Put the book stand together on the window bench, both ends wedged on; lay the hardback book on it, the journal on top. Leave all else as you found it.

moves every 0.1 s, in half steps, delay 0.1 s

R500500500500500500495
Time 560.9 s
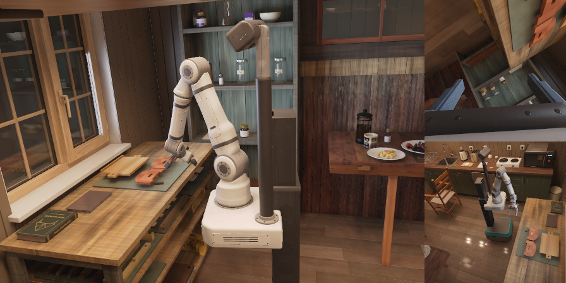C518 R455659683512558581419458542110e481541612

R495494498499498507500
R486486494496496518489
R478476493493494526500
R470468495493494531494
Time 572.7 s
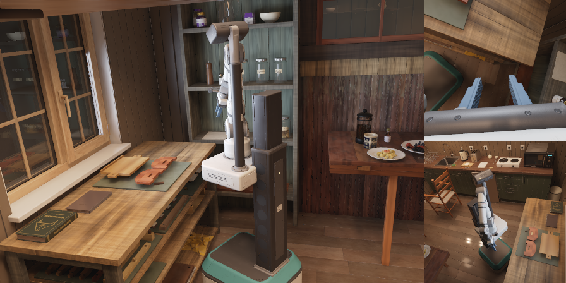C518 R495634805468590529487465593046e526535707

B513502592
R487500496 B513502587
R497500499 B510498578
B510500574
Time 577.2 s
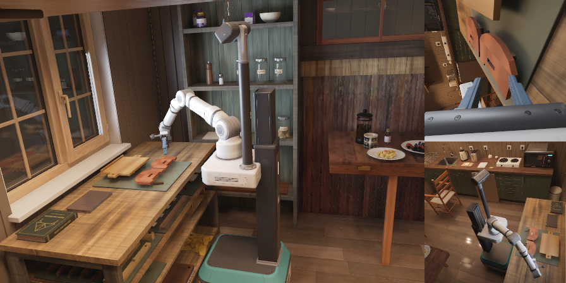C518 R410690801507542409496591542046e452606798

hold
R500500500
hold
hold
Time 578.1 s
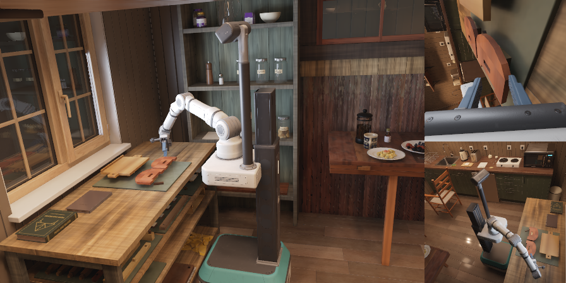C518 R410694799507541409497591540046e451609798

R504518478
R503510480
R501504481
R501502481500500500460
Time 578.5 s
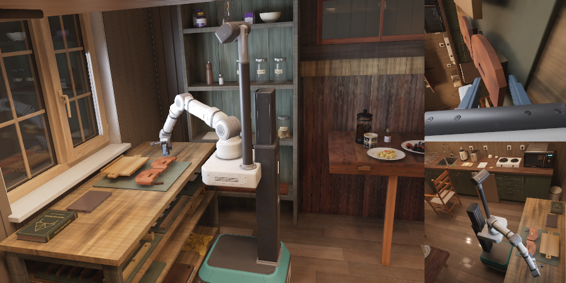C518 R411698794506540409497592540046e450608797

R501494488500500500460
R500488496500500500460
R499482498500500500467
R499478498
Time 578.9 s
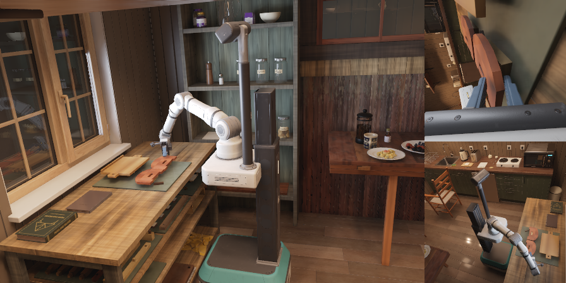C518 R411697792506540409497592540024e450606796

R501480497
R501484497
R501486497
R501484497
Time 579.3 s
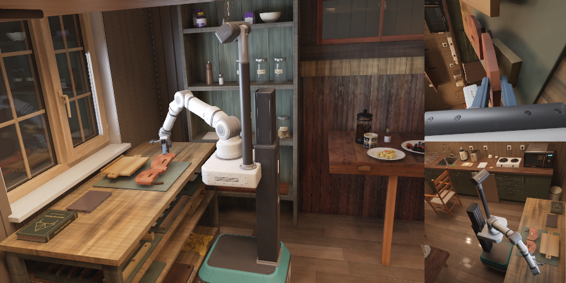C518 R411692791506538408498592538018e450603795

R499480498
R500476500
R500472500
R502470499
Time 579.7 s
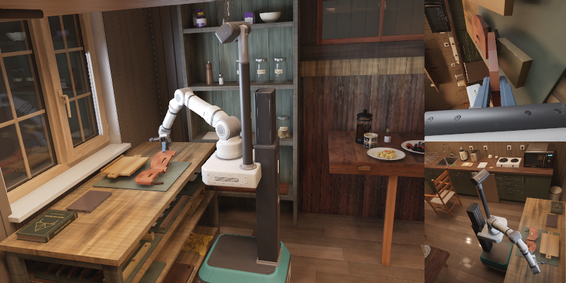C518 R411687790506538408498593538014e451600794

R501478497
R500490500503500501500
hold
R500498500
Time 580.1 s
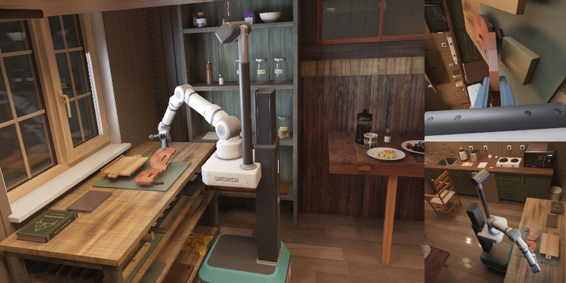C518 R411683790506541409497591541014e452595793

R502496499498500501500
R502480504497506508500
R506466511497512515500
R511468517498520522500
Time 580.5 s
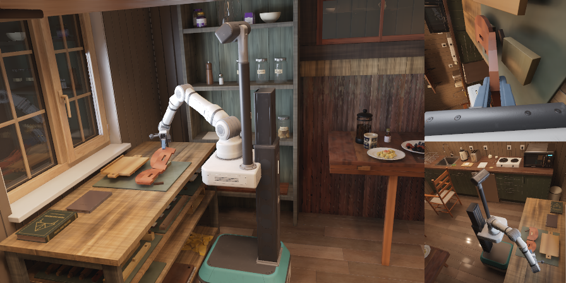C518 R411681791502541409495591541014e455591793

R513476520495524525500
R515482524496526527500
R514482527498528526500
R514482527500528525500
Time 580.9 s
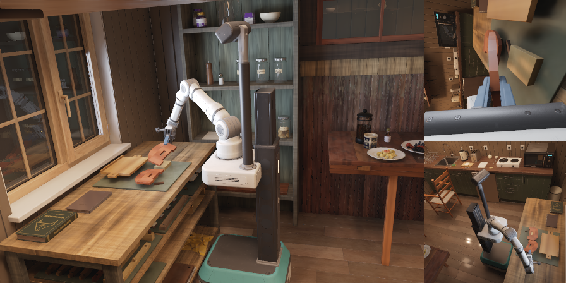C518 R413676795481537409486591540014e462586795

R514480527501528524500
R516482526503530523500
R517482527505530522500
R512482527507528521500
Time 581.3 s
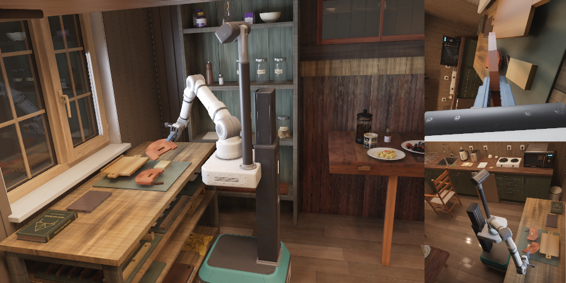C518 R416672800455533417479587545014e471581798

R506484529511528521500
R499488528514528522500
R493490529516528521500
R484494529517526520500
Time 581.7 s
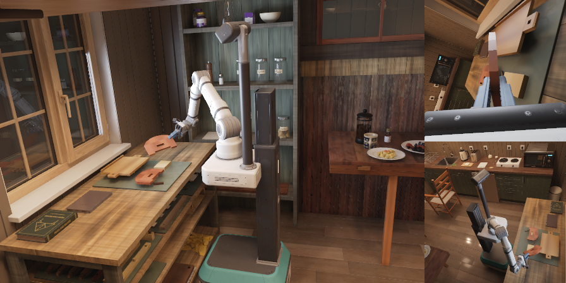C518 R418669807431529434477578558014e480575798

R477494530519524519500
R472496528523524517500
R467498528524524517500
R467500528527522513500
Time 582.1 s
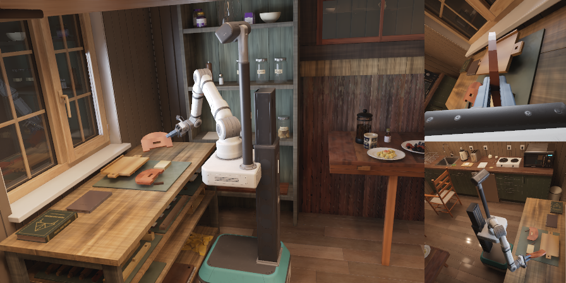C518 R412668814416528453480564574014e481573796

R466500529529522512500
R464500526528522510500
R461500520529520507500
R458502511531518504500
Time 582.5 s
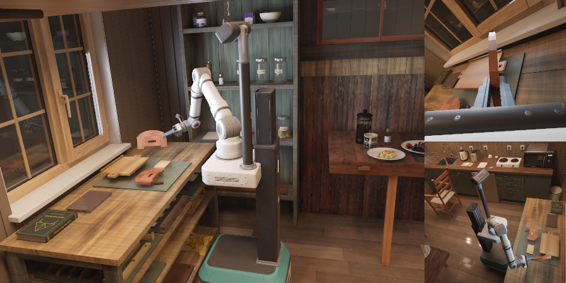C518 R405668819409528471487548587014e479571794

R454504499535518502500
R450506483535516498500
R447508472534512496500
R446508465535508493500
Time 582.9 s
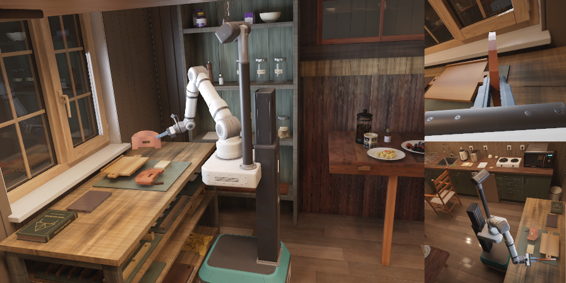C518 R395670819406532491499525597014e473568787

R447512464534508491500
R461524473522506491500
R479536486511502492500
R494528497
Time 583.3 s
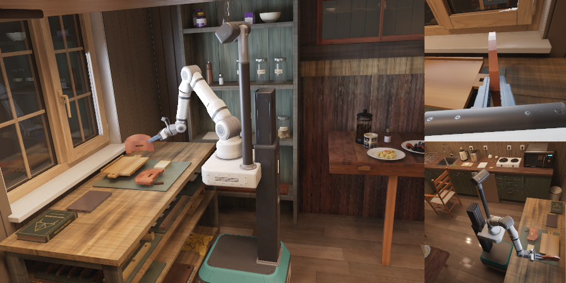C518 R384674812408540506507501600014e463567779

hold
hold
hold
R500498500
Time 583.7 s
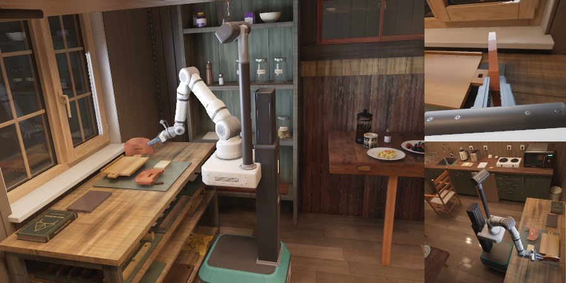C518 R383677812409541506506500600014e463568779

hold
hold
R500496500
hold
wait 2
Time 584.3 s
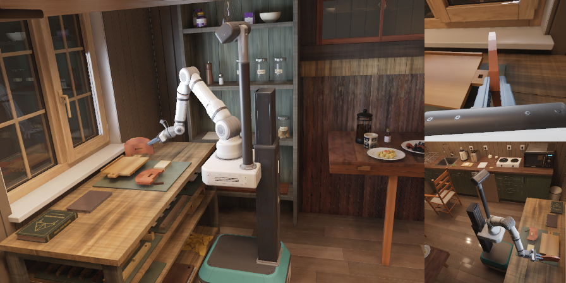C518 R383676812409541506506500600014e463568779

R500526496501502502500
R499550494504502503500
R499554494
R498540492
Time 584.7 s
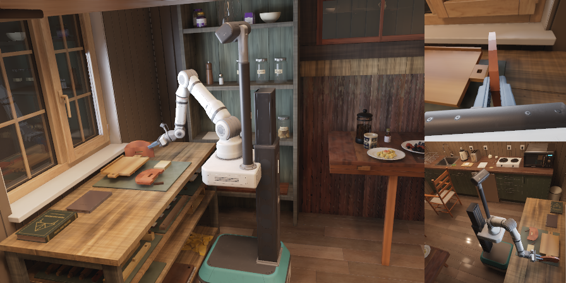C518 R383683811409540507507499600014e460572781

R497522486
R496512480
R503506480
R510502485500500496500
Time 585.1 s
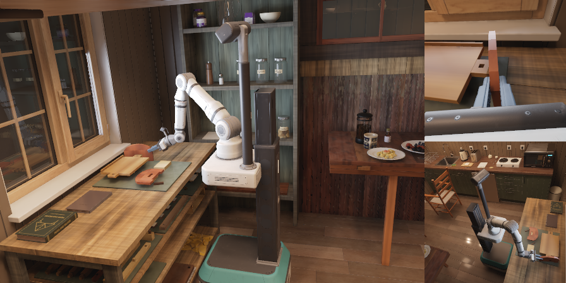C518 R383688808408538508508498600014e456576782

R511500487498506496500
R506500486499510498500
R500500479501516497500
R499498476499520498500
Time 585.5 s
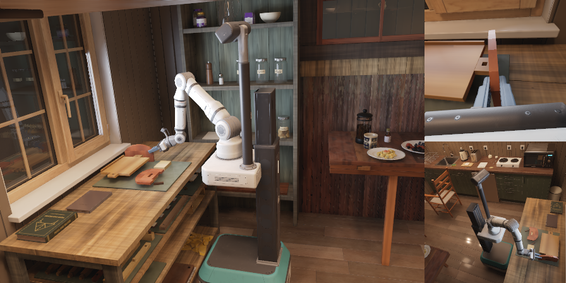C518 R384688805409539513514498599014e455575781

R499500476499520498500
R497500477500516500500
R492500472500510500500
R488500468
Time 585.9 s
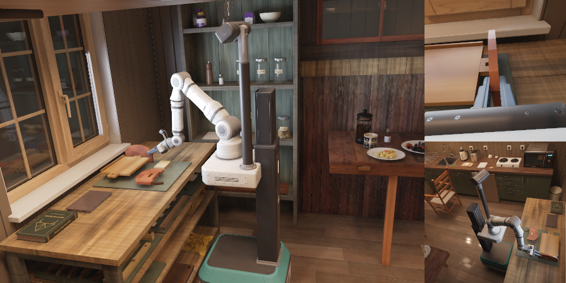C518 R383688800412539526528499596014e451573773

R486500469
R488500473
R492500481
hold
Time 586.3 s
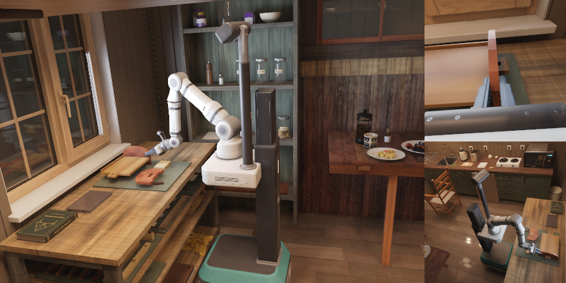C518 R381688794412539527529498596014e447573768

R499500498499498498500
hold
hold
R499500498499498498522
hold
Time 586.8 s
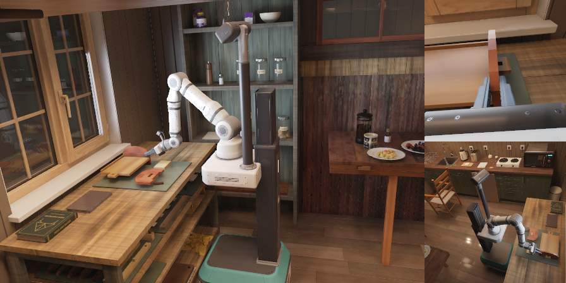C518 R381688793412539527529498596014e447573767

hold
hold
hold
hold
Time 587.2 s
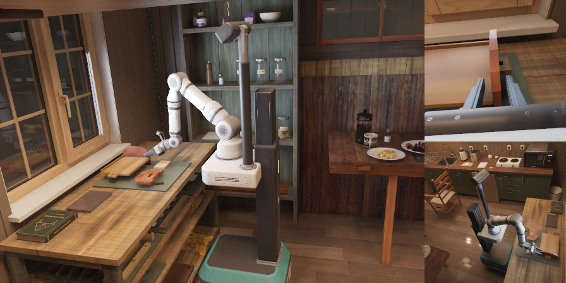C518 R380688793412540526528499596036e447573767

R504498500
R523486492
R541470488
R544450484505502502500
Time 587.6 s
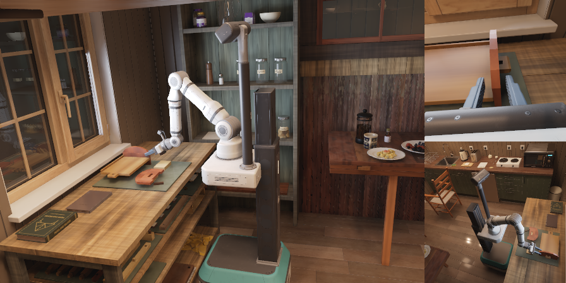C518 R385685792412540526528499596036e450569767

R532434483510502506503
R514416484516504510500
R502402483522506511500
R494404471528510510500
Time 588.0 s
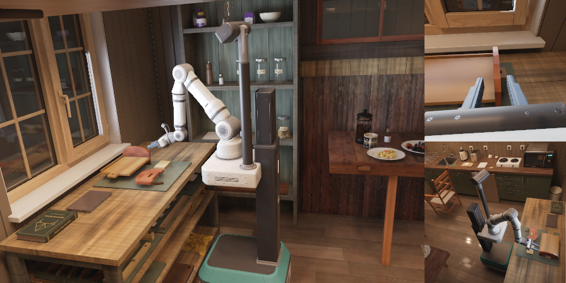C518 R389670789411533532531491595039e456561761

R490420460531512508500
R486446448533512503500
R488470443534512496500
R489488440534512491500
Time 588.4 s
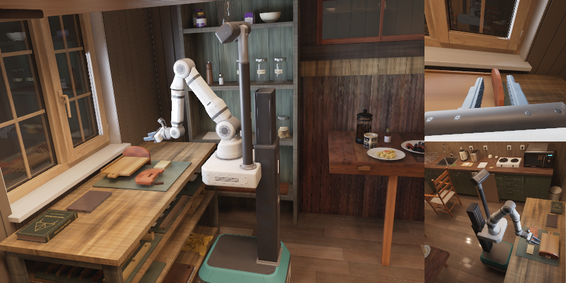C518 R387655779413521546539471587039e459553746

R491496439534514491503
R490498442533514490500
R489498445533516490500
R490496447531516490500
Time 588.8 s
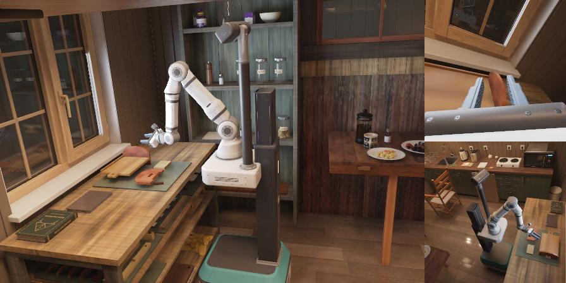C518 R385654766420514559544448573042e453554731

R489496445529518491500
R492496446528520490500
R492496446527524491500
R492496446525526491500
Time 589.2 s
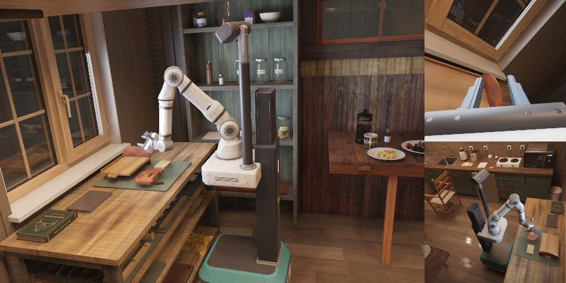C518 R383653752432504573550429550042e446560713

R492496446522528491500
R493496447518530491500
R495496448514532493503
R496498450508534494500
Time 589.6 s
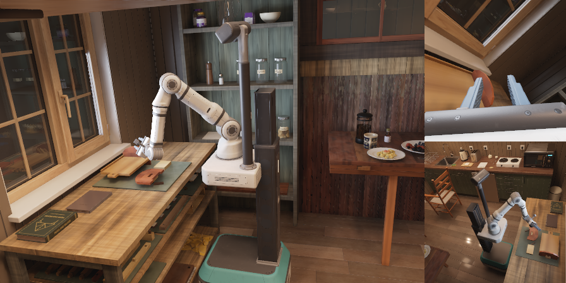C518 R382653742448498585553421531042e443565703

R497500452503536494500
R498500454498536492500
R498502454494536492500
R499504455491534491500
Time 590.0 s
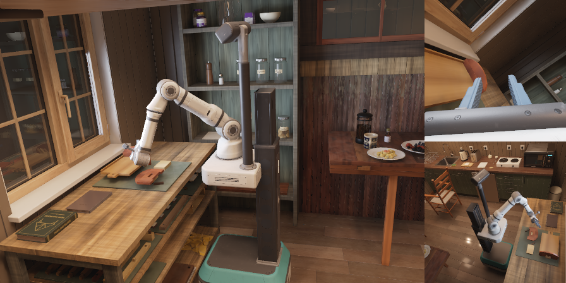C518 R381653730475500597554417514045e440573692

R500504457488532490500
R500508462484532490500
R501514463483530489500
R500524466482528487500
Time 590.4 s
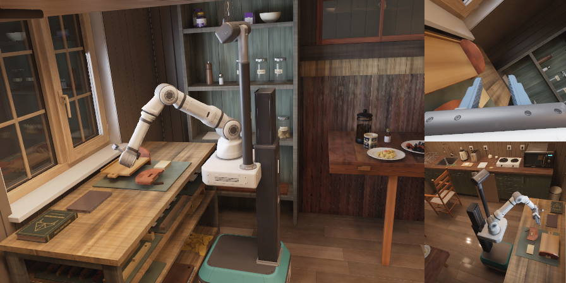C518 R381655721499512599550414511045e438578688

R501534468481526485500
R502542474480526483500
R503550476482526482500
R502558478481524481500
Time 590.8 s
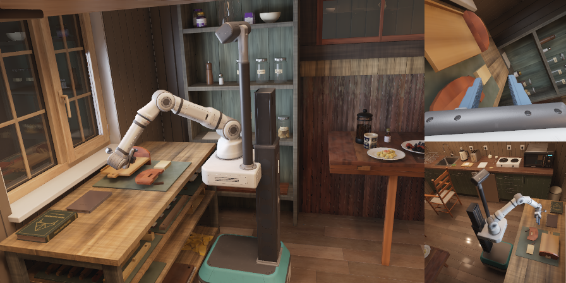C518 R382664715521525595542410515045e433586687

R502562478481522481500
R503562480479522482500
R503562480476522481500
R503562480476520481500
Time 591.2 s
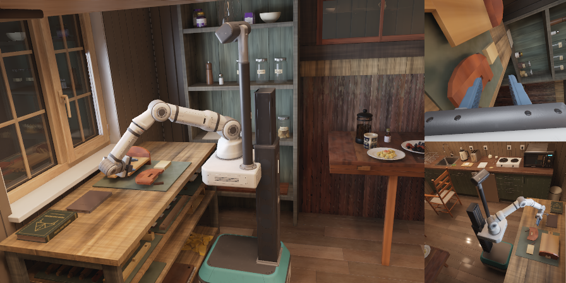C518 R382676711538534586533408522045e428596687

R503562480477520483500
R503558485482514487500
R503548492488508490500
R501528497495504496500
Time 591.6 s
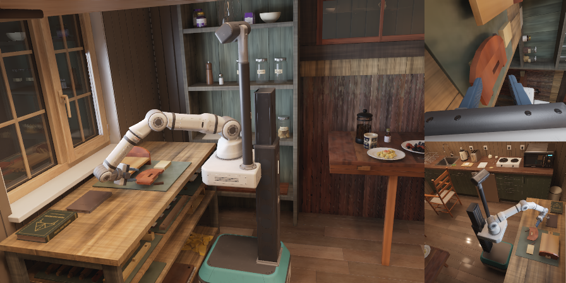C518 R383689707552540575525409532045e423608689

R500510500
hold
hold
R505512504
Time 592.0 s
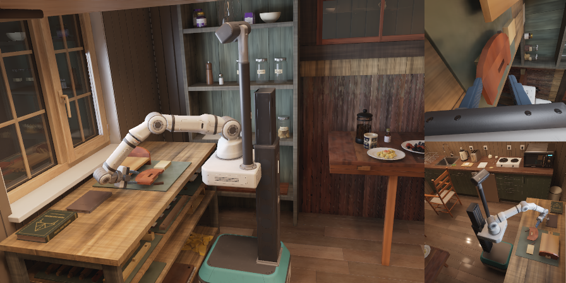C518 R383691707554540574524409533045e422612689

R509524509
R511528512500502500500
R512524514
R512518514
